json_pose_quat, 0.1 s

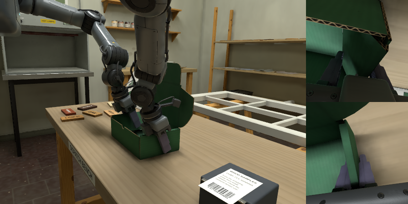R 489 -208 24, 39 3 -92, 5 -100 -1, 14. L 469 18 46, 41 -1 -91, -8 100 -5, 55. Camera 124 -830 339, 44 87 -22, 89 -45 2
{"right": {"position": [0.489, -0.208, 0.024], "rotation": [0.008, -0.980, -0.024, -0.199], "gripper": 0.014}, "left": {"position": [0.469, 0.018, 0.046], "rotation": [0.209, -0.045, 0.977, -0.014], "gripper": 0.055}}

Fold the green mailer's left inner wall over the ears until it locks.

{"right": {"position": [0.487, -0.206, 0.018], "rotation": [0.011, -0.976, -0.024, -0.214], "gripper": 0.010}, "left": {"position": [0.470, 0.027, 0.041], "rotation": [0.215, -0.043, 0.976, 0.004], "gripper": 0.040}}
